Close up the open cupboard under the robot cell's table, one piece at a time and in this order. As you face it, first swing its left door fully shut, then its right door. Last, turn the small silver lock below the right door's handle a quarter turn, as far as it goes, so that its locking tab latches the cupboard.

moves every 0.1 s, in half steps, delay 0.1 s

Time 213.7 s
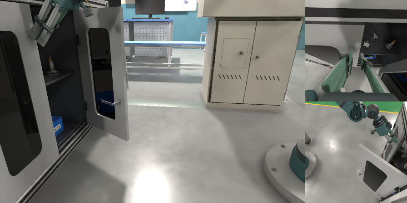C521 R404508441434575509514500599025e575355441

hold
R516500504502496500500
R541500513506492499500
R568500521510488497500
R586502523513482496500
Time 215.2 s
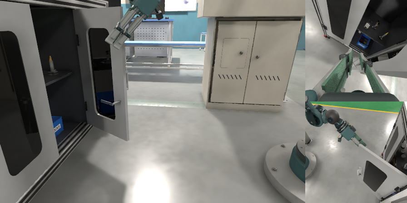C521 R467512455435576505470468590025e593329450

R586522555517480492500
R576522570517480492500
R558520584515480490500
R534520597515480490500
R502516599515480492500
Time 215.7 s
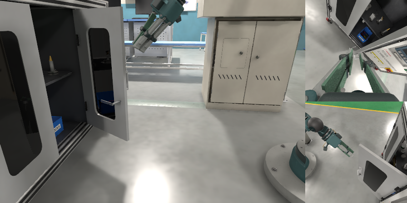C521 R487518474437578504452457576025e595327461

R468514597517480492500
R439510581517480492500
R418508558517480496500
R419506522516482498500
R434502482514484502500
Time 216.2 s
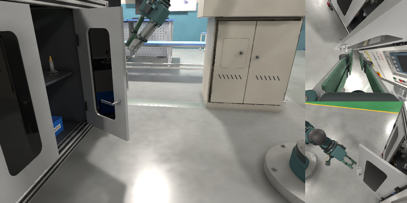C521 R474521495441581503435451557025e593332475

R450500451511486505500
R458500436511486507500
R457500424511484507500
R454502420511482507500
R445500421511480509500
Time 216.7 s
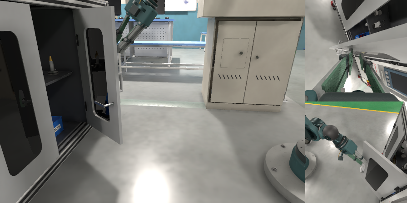C521 R460521480439579503429443541025e588336467

R441500422511478509500
R434502429511476509500
R425502438511476509500
R418502449511478509500
R413500455511478511500
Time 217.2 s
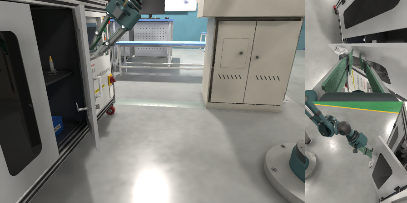C521 R442521461434575499426435518025e582343457

R413502467511480511500
R416500475509482511500
R424500482507484509500
R435500490507484509500
R444500493507486509500
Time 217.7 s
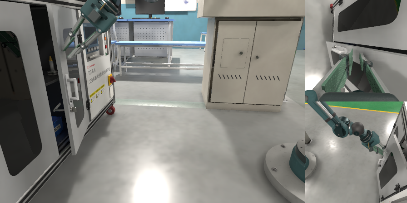C521 R419522454430571494429430499025e575354454

R452500496505490509500
R460500499505492507500
R466500502503492506500
R472500501503494506500
R480500501
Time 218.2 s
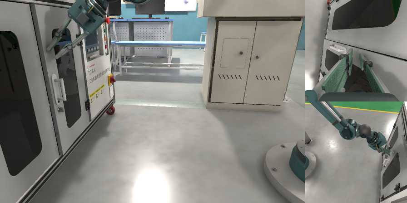C521 R407522453427568491433427488025e571362455

R488498500502498502500
hold
hold
R504502500
R522512501500498502500
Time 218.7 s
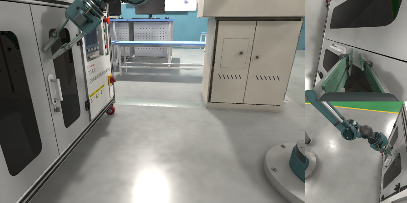C521 R405522453427567491434426486025e570364455

R542524505
R549548512498496502500
R546572520498496502500
R535590527500494502500
R523596529500494500500
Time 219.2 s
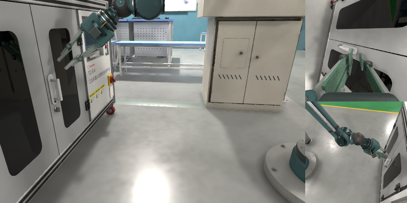C521 R416534456424564488437424485025e569367458

R509600527500494498500
R499598522500494500500
R494590517
R489578511500496498500
R487556504500496498500
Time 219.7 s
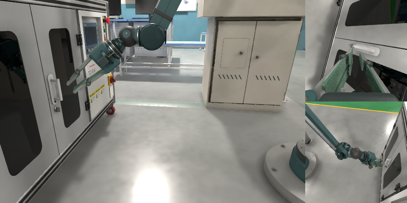C521 R417561462424563485440422482025e562389464

R490536503
R496516500
hold
R500498500500500500500
hold
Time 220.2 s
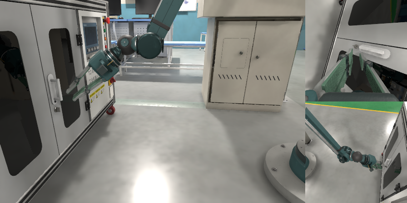C521 R415567463424563483440422481025e560398465

hold
R500502500
R500512500e502512502
R500526500e500526500
R500536500e500536500
R500534500e500534500
R500524500e500524500
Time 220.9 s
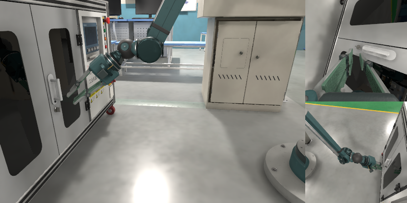C521 R415573463424563483440422481025e560404465

hold
hold
hold
hold
hold
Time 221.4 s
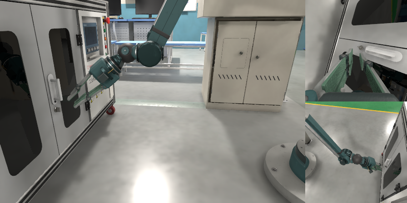C521 R415576463424563483440422481025e560407465

R490508497492506497500
R481516494486512496500
R475520493482514496500
R475520491480516496500
R477520491482514496500
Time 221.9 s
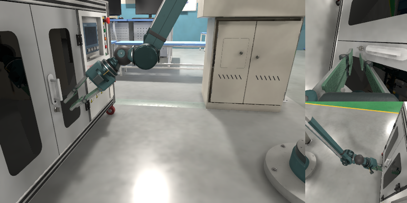C521 R411579462424563483436423496025e559411465

R481518490486512496500
R487512488492508499500
R492506483
R496502485
R498500488
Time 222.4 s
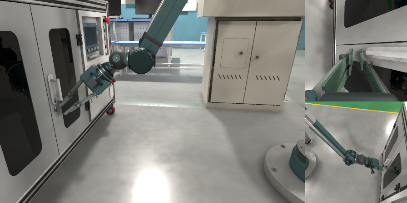C521 R407582458424563483435424507025e558417462

R498502488504496500500
R496504485506492501500
R496506487510490501500
R497506492514486500500
R497508494518484500500
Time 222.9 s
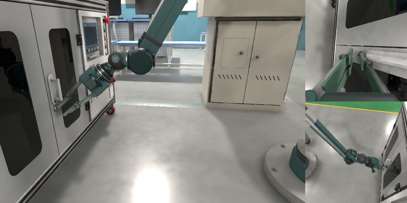C521 R406583456425564484436424499026e558417461

R496508498520484499500
R498508498516486498500
R498508498512488498500
hold
R499508496
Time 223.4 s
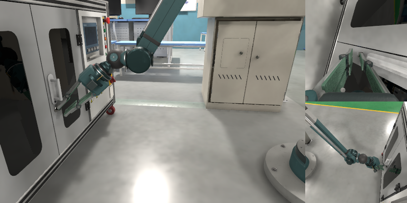C521 R406583456426565483437424482026e558417461

R504500499
R511490505
R525474513
R534460518
R536458519
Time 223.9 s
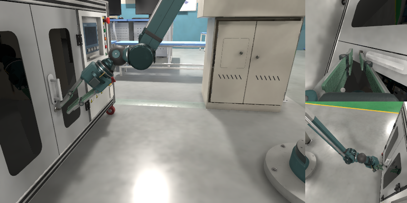C521 R410579458427566484437425481025e559413462

R532462516
R525468511
R515478506500500500500
R508492503
R502498500
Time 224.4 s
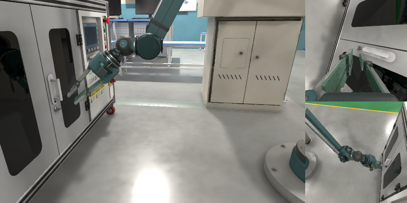C521 R417570461427566484436425481025e561400464

hold
hold
R520488499500500500540
R543472497500500500540
R560454501500500500540
R568446506500500498540
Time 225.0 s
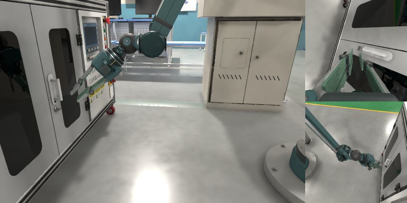C521 R421567461427566484437425481025e563395464

R563442510500498498540
R553448511500498498540
R537458509500500500540
R523472507498500500540
R509488505498500498540
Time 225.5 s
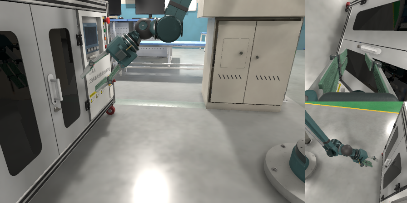C521 R437553463427566484437425480074e569377465

R504496502500500500540
R500500500500500500540
R500500502500500500535
hold
hold
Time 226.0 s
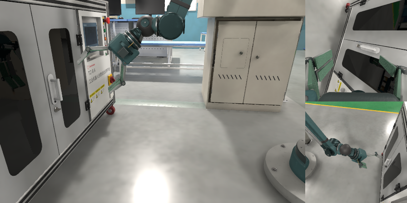C521 R438552463427567484436425481164e570375466

hold
hold
hold
hold
hold
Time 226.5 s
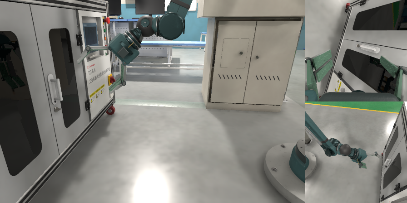C521 R438552463427566484436425481164e570375466

hold
hold
hold
hold
hold
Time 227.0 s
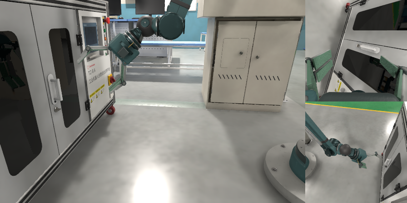C521 R438552463427566484436425481164e570375466

done
